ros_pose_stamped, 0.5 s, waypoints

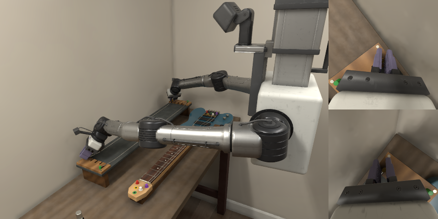R 722 -621 1004, 43 -51 -74, -76 -65 1, 16. L 804 221 1005, 52 42 -74, 62 -78 0, 11. Base. Camera 41 924 1619, 40 -83 -39, -91 -42 -4
right_pose: {position: {x: 0.7218, y: -0.6213, z: 1.0038}, orientation: {x: 0.848, y: -0.389, z: 0.325, w: 0.152}}
right_gripper: {position: 0.0155}
left_pose: {position: {x: 0.8035, y: 0.2209, z: 1.0050}, orientation: {x: -0.882, y: -0.307, z: -0.337, w: 0.118}}
left_gripper: {position: 0.0107}
base: {forward: 0.0000, left: 0.0000, turn_left: 0.000}

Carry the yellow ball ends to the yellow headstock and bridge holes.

right_pose: {position: {x: 0.7218, y: -0.6213, z: 1.0079}, orientation: {x: 0.848, y: -0.389, z: 0.325, w: 0.153}}
right_gripper: {position: 0.0000}
left_pose: {position: {x: 0.8036, y: 0.2209, z: 1.0090}, orientation: {x: -0.882, y: -0.308, z: -0.336, w: 0.118}}
left_gripper: {position: 0.0000}
base: {forward: 0.0000, left: 0.0002, turn_left: 0.000}
